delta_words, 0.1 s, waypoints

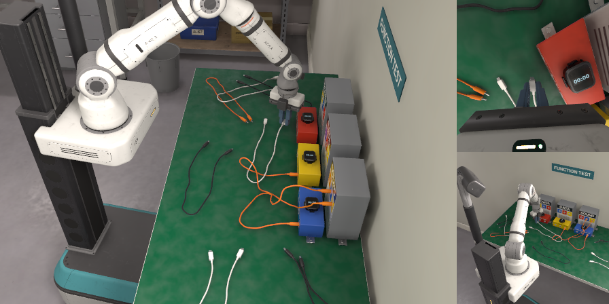R 196 1053 1302, 0 100 0, 87 0 -49, 11. Base. Camera 1090, 0 68 73, 100 0 0

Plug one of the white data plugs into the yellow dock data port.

R left 8 up 37 near 51 cw 22 close 11 B500500500
